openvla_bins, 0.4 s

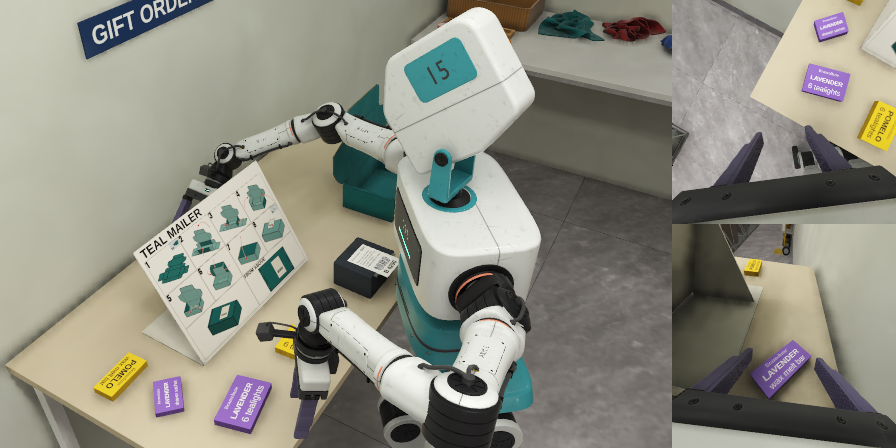R -390 56 1712, -39 92 -7, -84 -33 43, 114. L -67 341 1170, -17 79 59, -13 -61 78, 76. Base. Camera 1135, 0 -79 -62

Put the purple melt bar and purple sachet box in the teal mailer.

128 137 135 128 128 128 228 128 128 128 128 128 128 152 128 128 128
